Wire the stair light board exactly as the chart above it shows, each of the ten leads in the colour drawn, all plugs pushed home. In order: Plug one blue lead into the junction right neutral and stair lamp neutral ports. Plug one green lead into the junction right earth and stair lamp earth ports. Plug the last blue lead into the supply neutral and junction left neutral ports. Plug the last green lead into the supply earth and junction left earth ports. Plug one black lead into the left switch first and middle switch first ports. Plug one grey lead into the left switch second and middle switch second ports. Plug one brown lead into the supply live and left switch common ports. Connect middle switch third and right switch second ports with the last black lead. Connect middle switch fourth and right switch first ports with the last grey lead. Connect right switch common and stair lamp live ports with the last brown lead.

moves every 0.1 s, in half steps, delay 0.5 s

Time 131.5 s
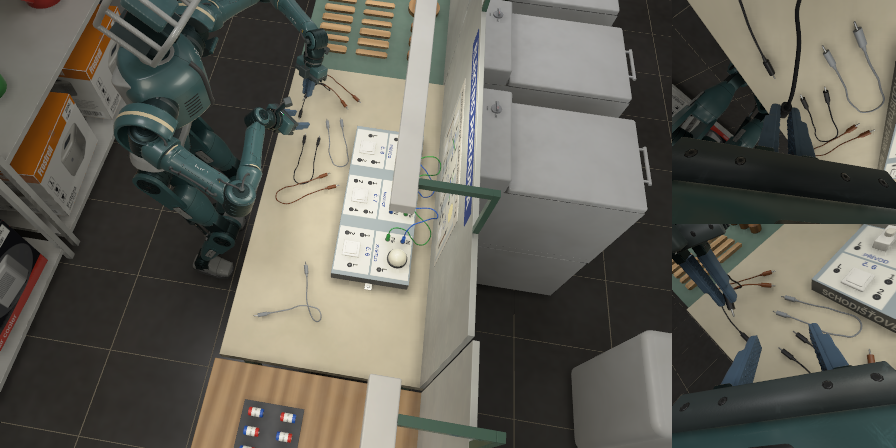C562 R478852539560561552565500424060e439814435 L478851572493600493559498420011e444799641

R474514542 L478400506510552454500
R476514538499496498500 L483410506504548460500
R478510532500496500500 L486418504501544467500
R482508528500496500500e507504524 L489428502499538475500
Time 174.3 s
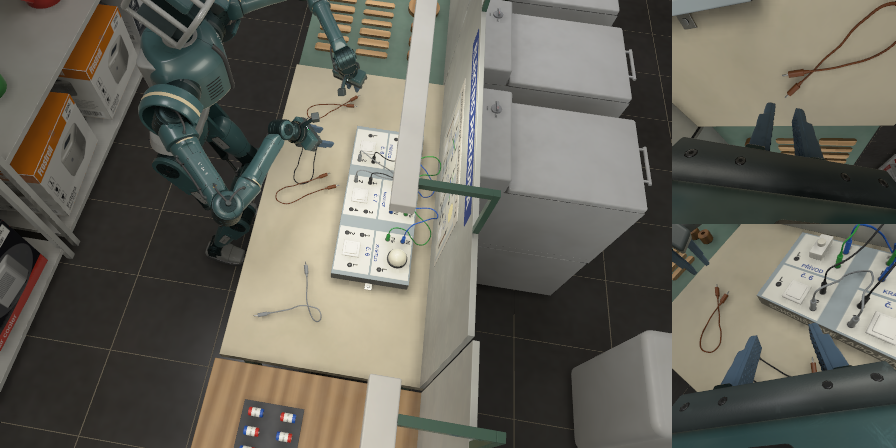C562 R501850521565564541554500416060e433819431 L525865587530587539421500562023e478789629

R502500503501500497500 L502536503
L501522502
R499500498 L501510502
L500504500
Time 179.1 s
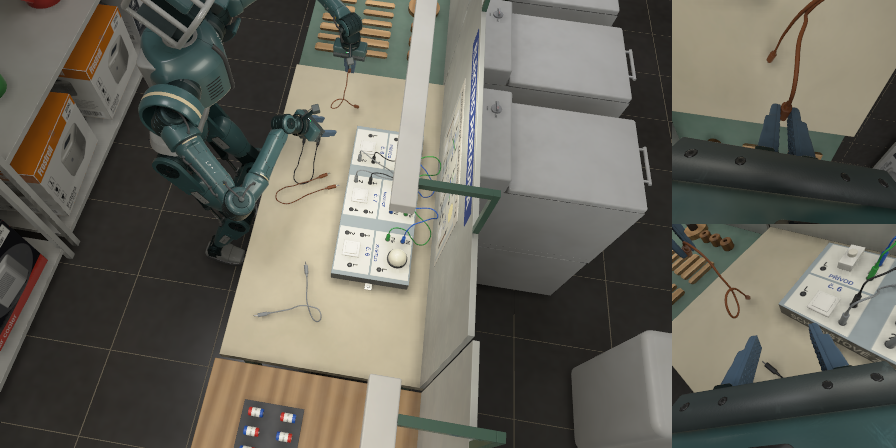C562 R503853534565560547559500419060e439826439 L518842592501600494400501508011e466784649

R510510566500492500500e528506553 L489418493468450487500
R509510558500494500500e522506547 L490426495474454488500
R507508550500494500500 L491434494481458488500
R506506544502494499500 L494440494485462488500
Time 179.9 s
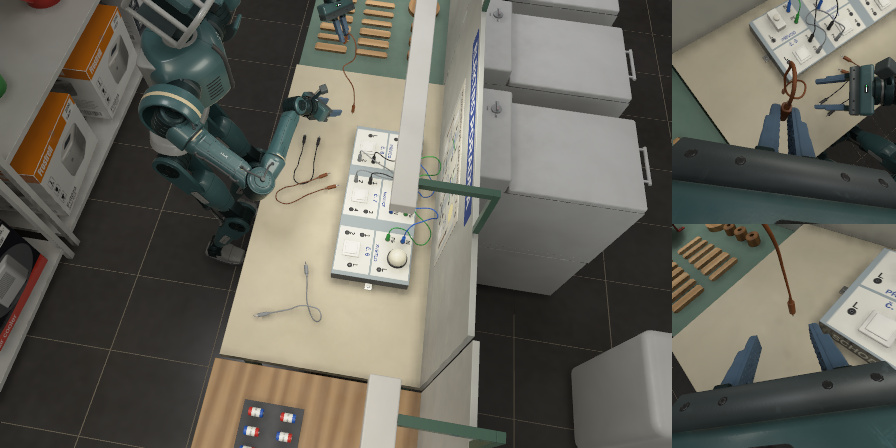C562 R507857561559561554568500426060e451829460 L512806588539581456425500434011e445782668

R503504520 L496472498494482494500
R503502512 L497482499497488495500
hold
L500496500500498500500
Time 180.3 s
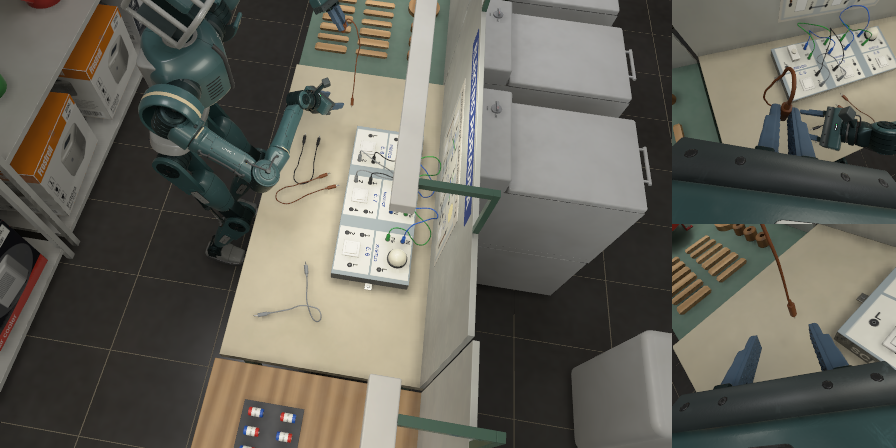C562 R508858569557560556570500429060e453830467 L512795588557574463445500417011e443780668

hold
hold
hold
hold
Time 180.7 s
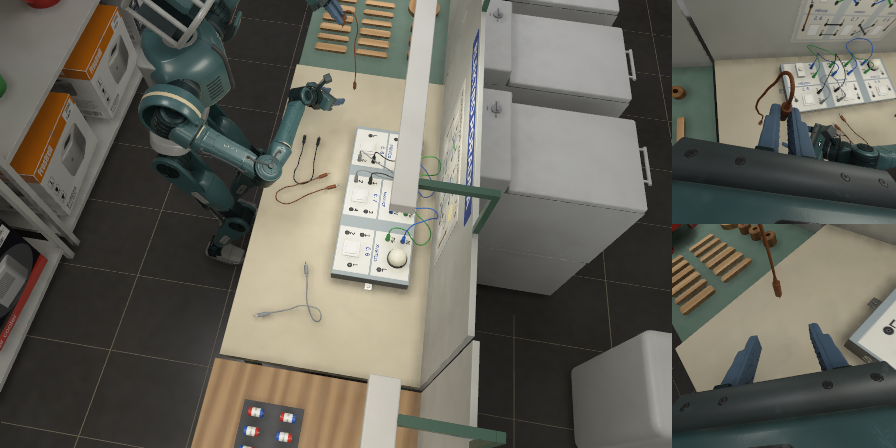C562 R509859572556560557571500429060e454830470 L511790587563570467454500411011e444778667

hold
hold
hold
hold
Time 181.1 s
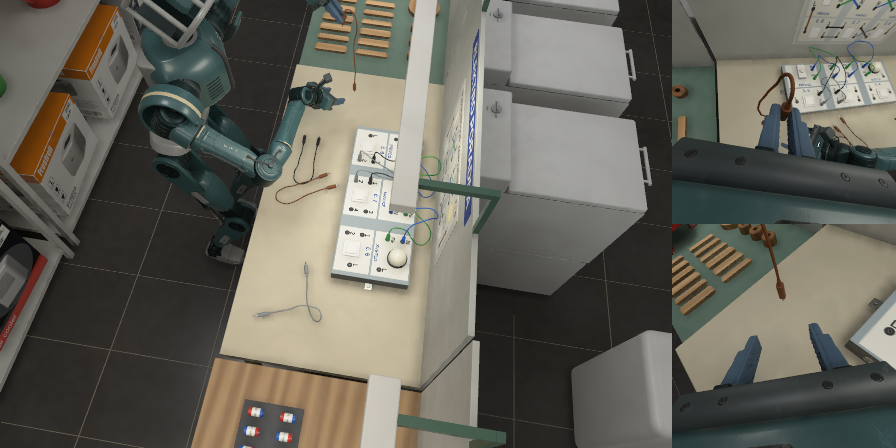C562 R509859572556560557571500429060e454830470 L511790587563571467454500411011e444778667

hold
hold
hold
hold
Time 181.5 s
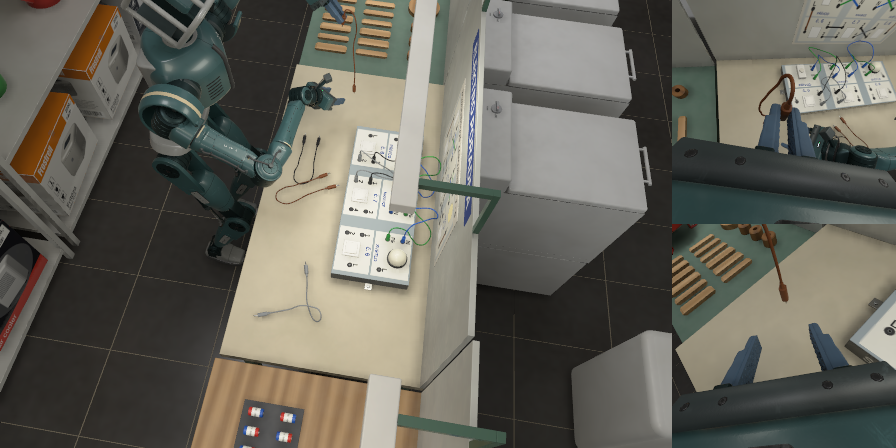C562 R509859572556560557571500429060e454830470 L511790587563571467454500411011e444778667

hold
hold
hold
hold
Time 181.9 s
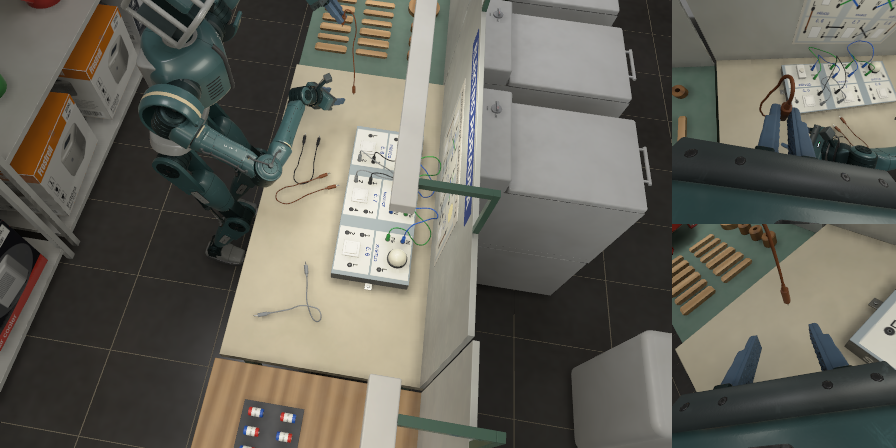C562 R509859572556560557571500429060e454830470 L511790587563571467454500411011e444778667

hold
hold
hold
hold
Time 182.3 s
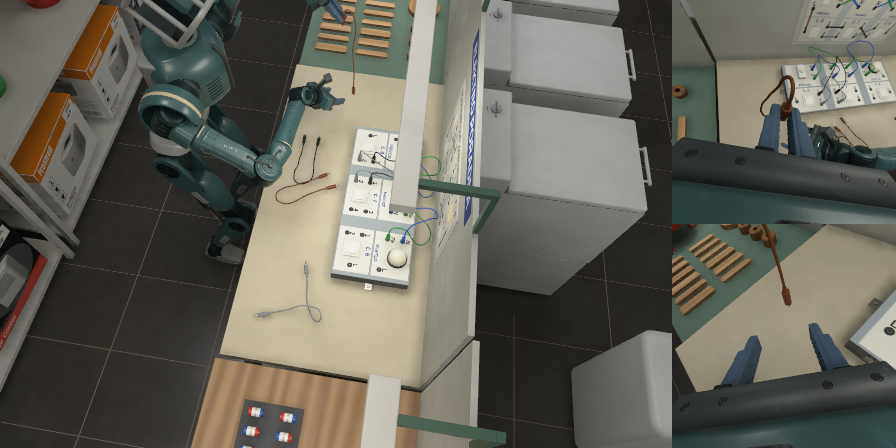C562 R509859572556560557571500429060e454830470 L511790587563571467454500411011e444778667

hold
hold
hold
hold
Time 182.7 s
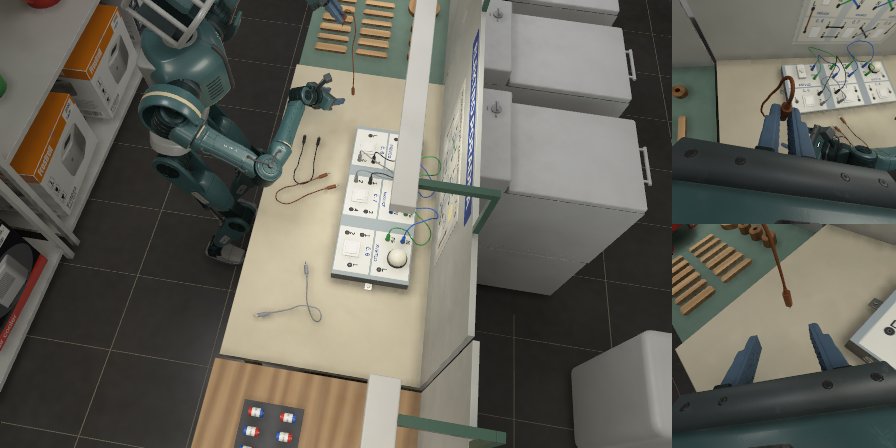C562 R509859572556560557571500429060e454830470 L511790587563571467454500411011e444778667

hold
hold
hold
hold
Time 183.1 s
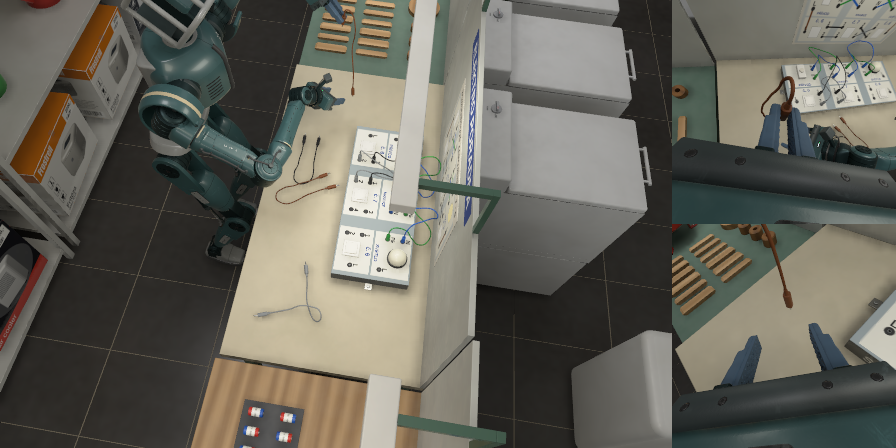C562 R509859572556560557571500429060e454830470 L511790587563571467454500411011e444778667

hold
R511506507497500502480
R527514517496500505500
R543524528493500507500
R553530533489500509500
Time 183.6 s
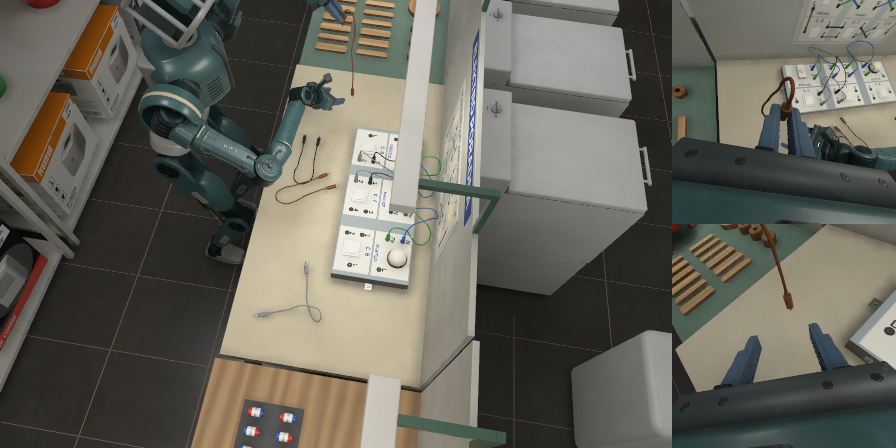C562 R509859572556560557571500429060e454830470 L511790587563571467454500411011e444778667

R554524538491500508500
R547518535494500506500
R533510527
R520504518
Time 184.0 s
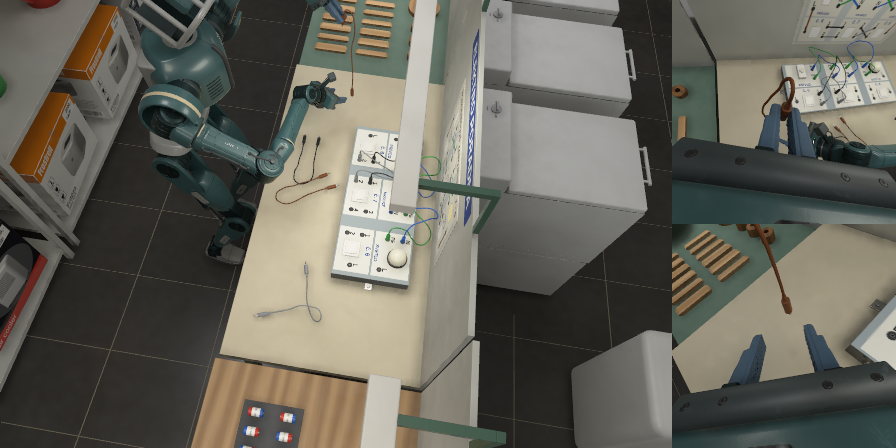C562 R514862575554564555571500429040e456828475 L511790587563571467454500411011e444778667

R508500509
R502500503
hold
R500500500500500500460
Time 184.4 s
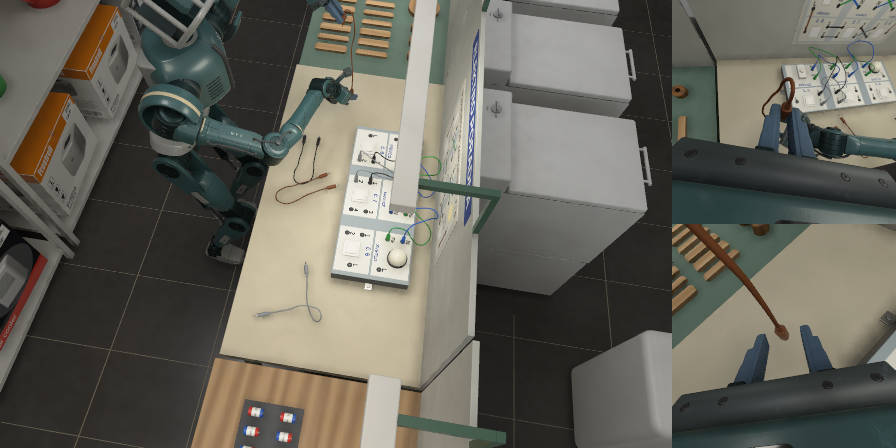C562 R524866582551569551571500430040e459825489 L511790587563571467454500411011e444778667

hold
hold
hold
hold
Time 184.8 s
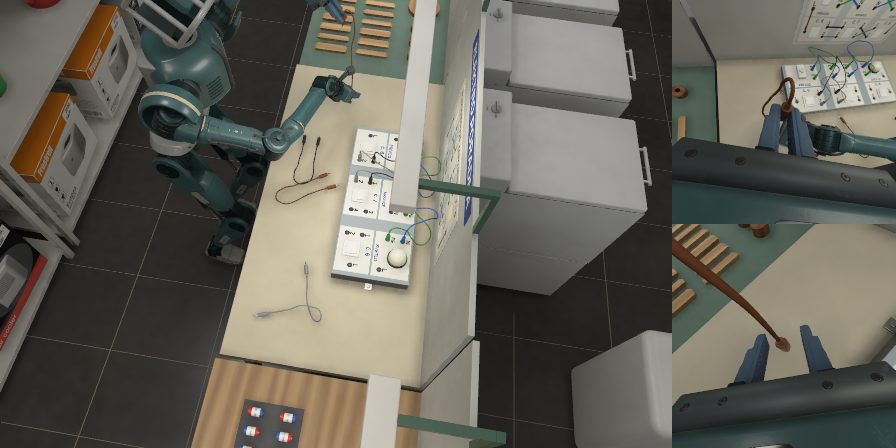C562 R525866584551569551571500430040e459825491 L511790587563571467454500411011e444778667

hold
R501500497 L500502500
R497498488499502503500 L504506502501502502500
R492496475499504506500e503492475 L506512506500504504500
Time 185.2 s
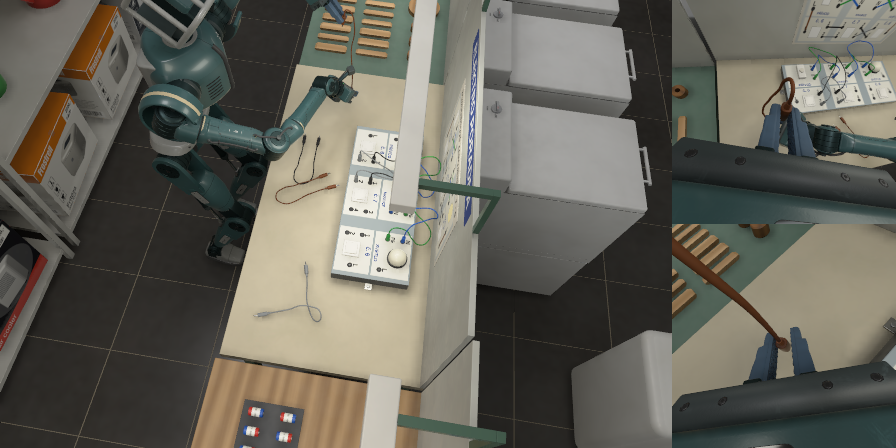C562 R525866584551569551571500430012e459825490 L511790587563571467454500411011e444778667

R483492454498506508500 L511522510500504507500
R476488435498506513500 L516532514502506511500
R469482416500510516500 L520542518502510515500
R467478403500512519500 L525550522502510518500
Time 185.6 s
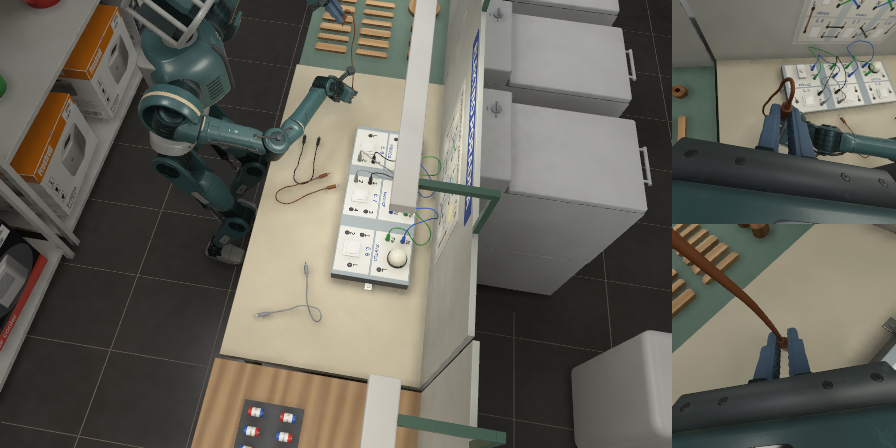C562 R525866583551569551571500429011e459824489 L511791588562571467453500412011e444778667

R466476399499512522500 L524556520502510518500
R467472400499514522500 L520560514503512517500e506508499
R470462406500516519500 L517570504500512516500e510504494
R476454411500516519500 L510578494500512516500e513512494
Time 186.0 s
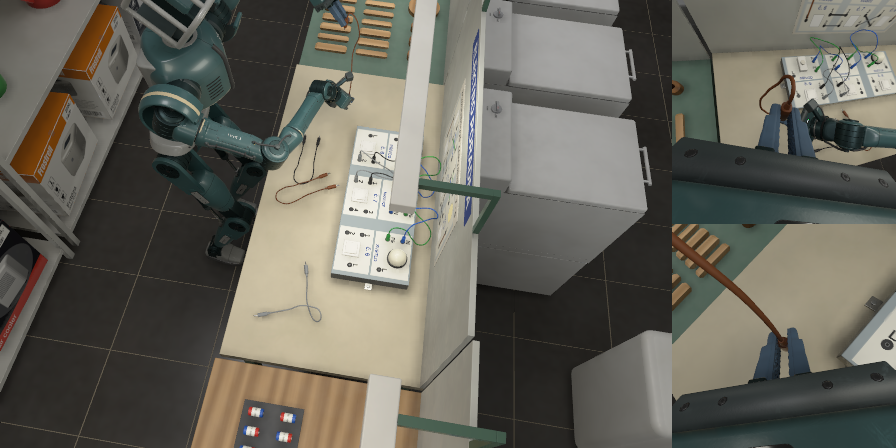C562 R519863566547574547565507424011e459823476 L515799591552577464448495415011e444781668

R483446419498516520500 L503592482500514516500
R487438428497514518500 L500598474498514515500
R490442438498514515500 L498590473499512514500
R492450449498512513500 L497574476500510512500
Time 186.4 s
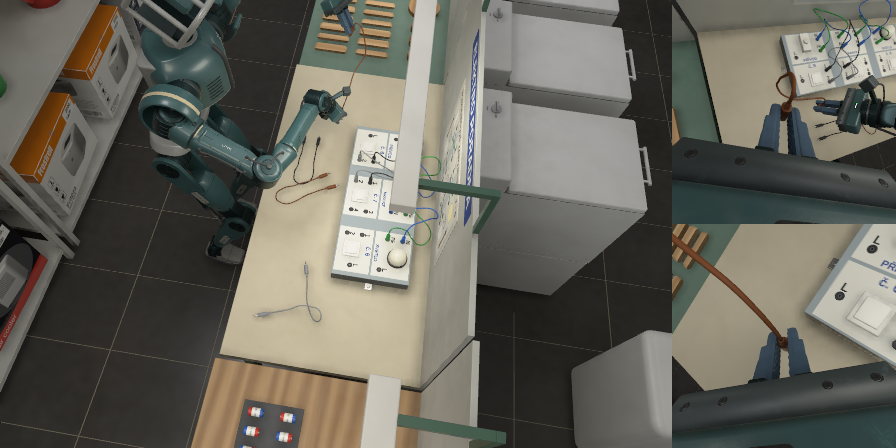C562 R513857548542580543557514419011e454820458 L519811593540583461443490419011e446783667

R495464465498508508500 L498554482500506507500
R496476479500506504500 L498536489499504506500
R498488489 L500516496
L499504498
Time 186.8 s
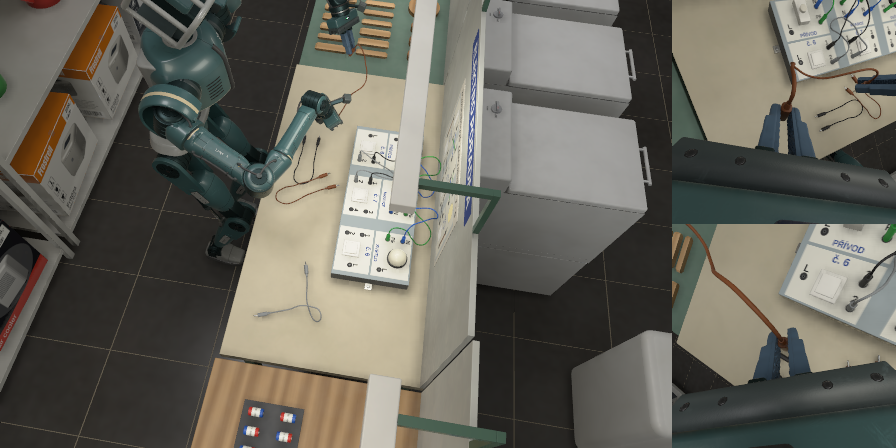C562 R509843531535586537544520412011e451812448 L519832588525587457436481426011e451787664

hold
hold
hold
hold
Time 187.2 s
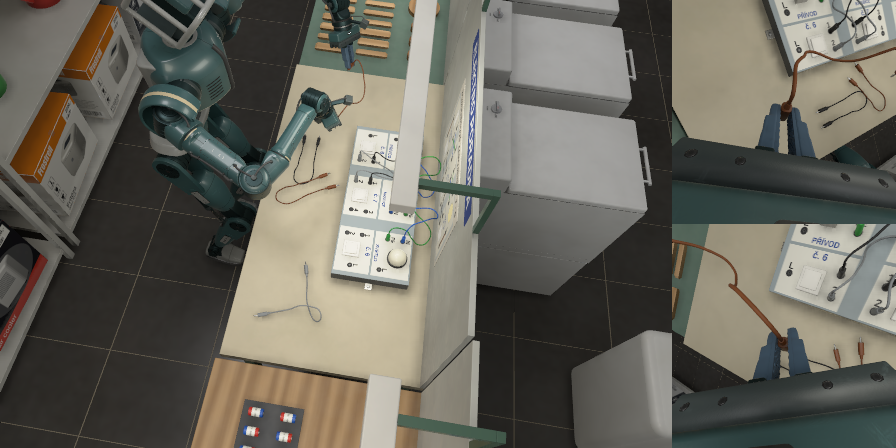C562 R509839527534587536540522411011e450809445 L518839586520587456435479427011e453790663

B504499500
B515496500
B526493499
B528492499
B519495500
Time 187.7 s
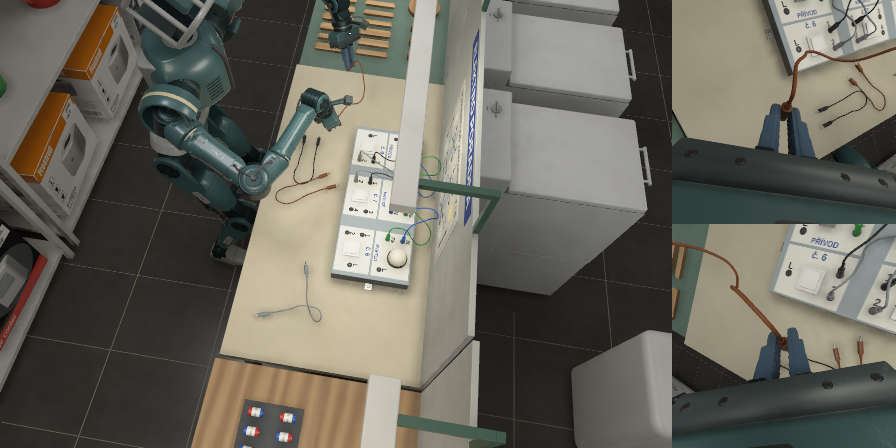C562 R509839527534587536540522411011e450809445 L518839586521587456435479427011e453790663

hold
hold
hold
hold
